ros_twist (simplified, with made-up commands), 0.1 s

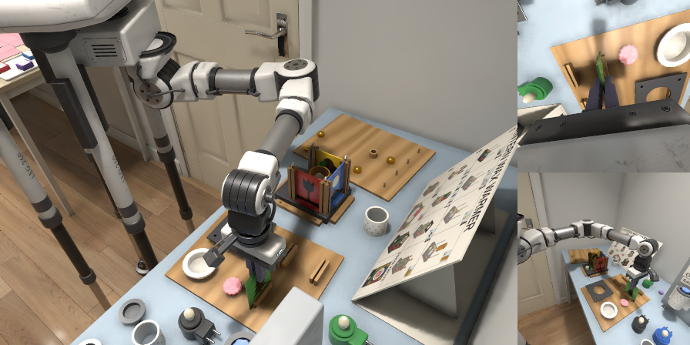R 533 -422 90, 0 0 -100, -89 46 0, 6. Base. Camera 647 -860 754, -15 73 -66, 99 13 -8

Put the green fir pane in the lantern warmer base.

twist: {linear: {x: 0.000, y: 0.000, z: 0.000}, angular: {x: 0.00, y: 0.00, z: 0.00}}
gripper: {position: 0.000}
cmd_vel: {linear: {x: 0.000, y: 0.000}, angular: {z: 0.00}}
